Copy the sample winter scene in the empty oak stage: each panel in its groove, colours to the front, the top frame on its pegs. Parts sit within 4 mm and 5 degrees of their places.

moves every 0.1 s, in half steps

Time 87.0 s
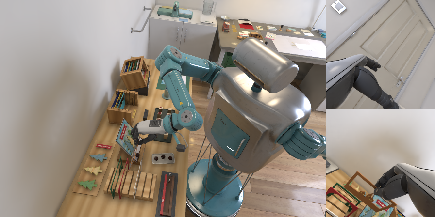C544 R490657369462592504408461511000t516542624i522553625m505554625e516610434 L657699293403490478476535591096t515512623i521394624m504394625e706677383

R435472577504502534500e493464560
R436488584504502529500e494466565
R439500587503500521500e485482573
R441508593e478496587
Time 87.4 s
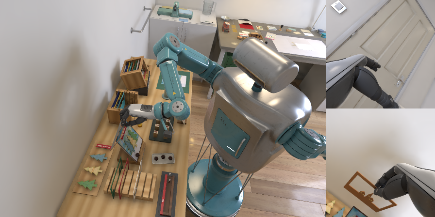C544 R476654386443582507419443510000t516542624i522553625m505554625e513604449 L657699293403490478476535591096t515512623i521394624m504394625e706677383

R444508596500502503500e476508596
R449508599e477518604
R456508601
R462506604501502499500
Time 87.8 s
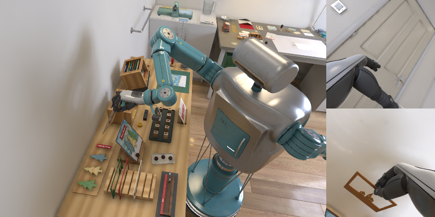C544 R465655407442581507419442511000t516542624i522553625m505554625e509607470 L657699293403490478476535591096t515512623i521394624m504394625e706677383

R469508606500502497500t503517493
R473506608499502490500
R479508608498500483500e516564628
R483510610497500476500e524580626
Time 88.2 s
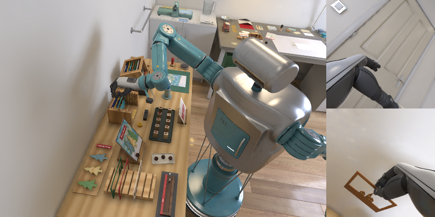C544 R460657430448585507416448511000t516542624i522553625m505554625e511616496 L657699293403490478476535591096t515512623i521394624m504394625e706677383

R485514613496502469500e538576617
R490520609496502466500
R496528606496502466500
R500536605495502464500
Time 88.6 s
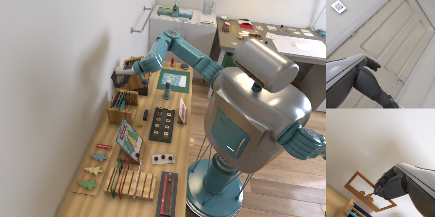C544 R458662453470595504406469513000t516542624i522553625m505554625e519631517 L657699293403490478476535591096t515512623i521394624m504394625e706677383

R503538596495500467500
R503544570497500473500
R502544538498500483500
R501530516
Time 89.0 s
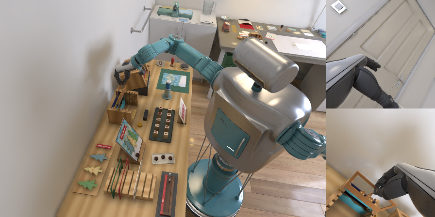C544 R460671468489599501402489514000t516542624i522553625m505554625e527642526 L657699293403490478476535591096t515512623i521394624m504394625e706677383

R500512506500502497500
hold
hold
hold
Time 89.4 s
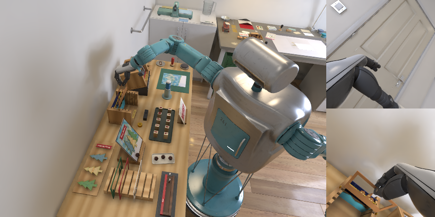C544 R460672469490599501402490515000t516542624i522553625m505554625e527642526 L657699293403490478476535591096t515512623i521394624m504394625e706677383

R501504501500496500500
R501508501500494500500
R500514500
R500516500
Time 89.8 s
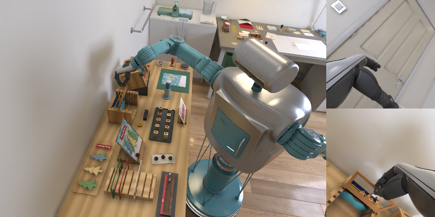C544 R460674469490599501401490512000t516542624i522553625m505554625e528643527 L657699293403490478476535591096t515512623i521394624m504394625e706677383

R500518500
R500516500
R500516500
R500516500
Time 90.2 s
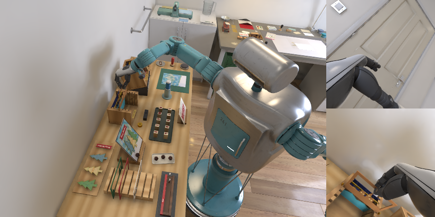C544 R460678469490599501401490512000t516542624i522553625m505554625e528644527 L657699293403490478476535591096t515512623i521394624m504394625e706677383

hold
hold
hold
R500520500
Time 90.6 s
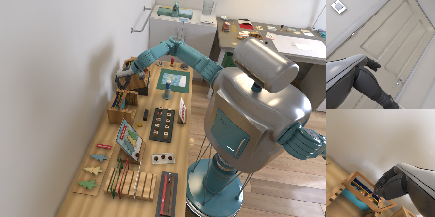C544 R460679469490600501401490512000t516542624i522553625m505554625e528644527 L657699293403490478476535591096t515512623i521394624m504394625e706677383

R500544500
R500562500
R500566500
R500564500
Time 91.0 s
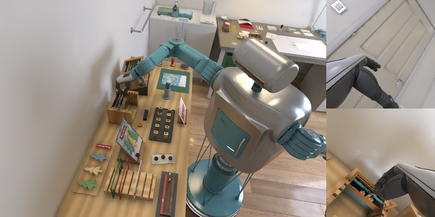C544 R460690469490600501401490512000t516542624i522553625m505554625e529646528 L657699293403490478476535591096t515512623i521394624m504394625e706677383

R500556500
R500544500
R500532500
R500516500
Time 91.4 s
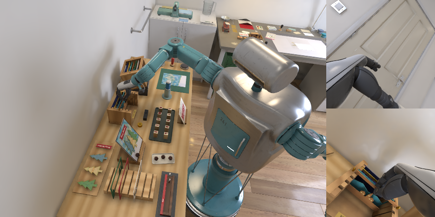C544 R460700469490600501401490512000t516542624i522553625m505554625e529646527 L657699293403490478476535591096t515512623i521394624m504394625e706677383

R500504500500498500500
hold
hold
hold
Rt501509497i499494498m500497499
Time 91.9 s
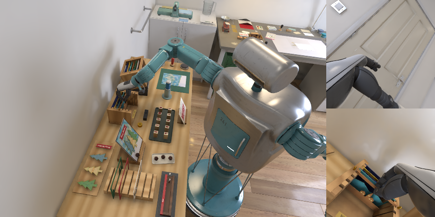C544 R460701469490600501401490511000t516542624i522553625m505554625e529647527 L657699293403490478476535591096t515512623i521394624m504394625e706677383

R500496500t499500500i500499500m500499500
R500492500t500499500i500501500m500501500
R499484499t500499500i500501500m500502500
R497466494501500504500t500499499i500502499m500503499
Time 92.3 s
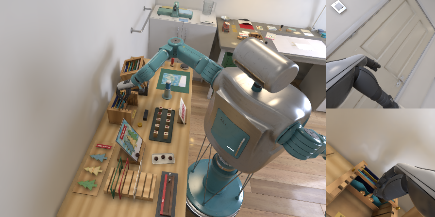C544 R460698469490599501401490512001t516539625i522555626m505555625e529647528 L657699293403490478476535591096t515512623i521394624m504394625e706677383

R495448486502500511500t500498500i500503500m500503500
R485440462503500524500t500494500i500505500m500504500
R472442436504502531500t500494499
R466454415504502534500t499496500i499503500
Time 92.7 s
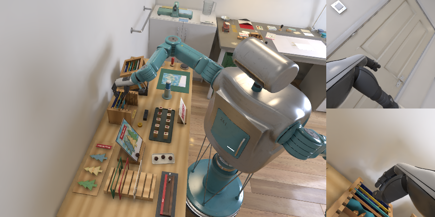C544 R455686459472596504405472512010t516534624i522559625m505559625e524642523 L657699293403490478476535591096t515512623i521394624m504394625e706677383

R467468403505500536500m499501500
R471474399504500537500e432472413 Le500500500
R476474398502500536500e437480403
R482476396503500530500e445480396
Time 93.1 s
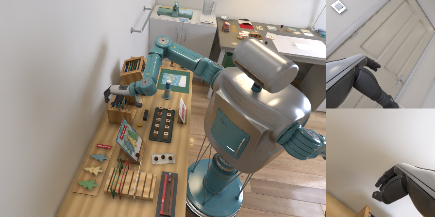C544 R448680438449586506415449511012t515533625i521560625m504560625e510635505 L657699293403490478476535591096t515512623i521394624m504394625e706677383

R486478394504500526500e452482390
R492480392502500517500e462482389
R496484391501498510500
R503486393
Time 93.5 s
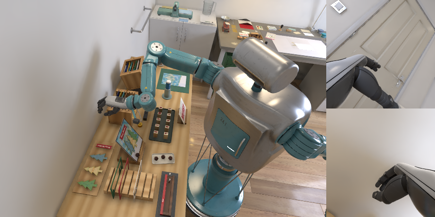C544 R446675415440579507421439510012t515533625i521560625m504560625e501632482 L657699293403490478476535591096t515512623i521394624m504394625e706677383

R511488393
R520490393e497492395
R526490394499500496500e504494397
R531490397498500486500e511494404
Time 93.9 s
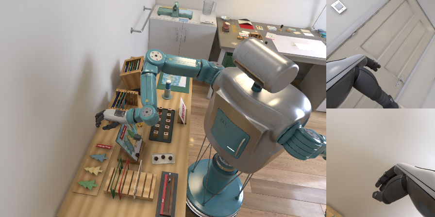C544 R450673392442581507420441510012t515533625i521560625m504560625e500631460 L657699293403490478476535591096t515512623i521394624m504394625e706677383

R537494400499500474500e516496410
R542500403496500469500e520500415
R545510406495500464500e523508420
R544532417495500464500e524516428
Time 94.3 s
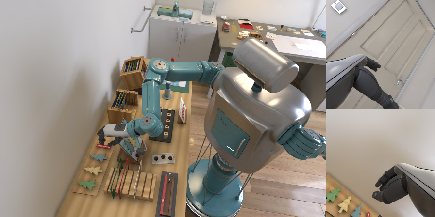C544 R460675372462593505408462512012t515533625i521560625m504560625e504631442 L657699293403490478476535591096t515512623i521394624m504394625e706677383

R541556429495498464500
R536574441495498464500
R531582453495500467500
R521574470497500476500
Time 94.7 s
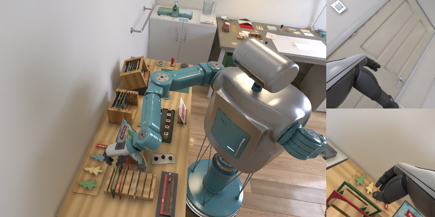C544 R468691360486599502402486513012t515533625i521560625m504560625e508639430 L657699293403490478476535591096t515512623i521394624m504394625e706677383

R511558485498500486500
R503532495
R500512497
hold
hold
